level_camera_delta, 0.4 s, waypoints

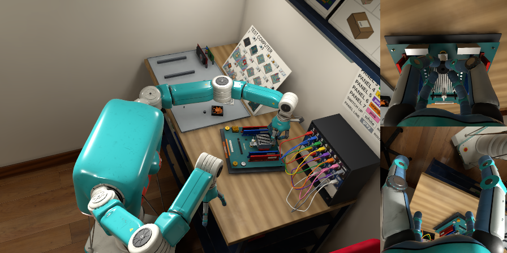R 104 1085 642, 0 100 -1, -5 1 100, 126, tips 0 -73 123, 72 0 123, 0 72 123, -72 0 123. L 465 1230 1089, 0 100 0, 76 0 -65, 22, tips 0 13 120, 16 0 121, 0 -22 123, -19 0 122. Base. Camera 1326, 4 73 68, 100 -5 0

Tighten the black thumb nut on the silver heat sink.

R500500501500501500500r500500500 L494453504500499501523t500510503i505500501m500488501r496500501 B500500499
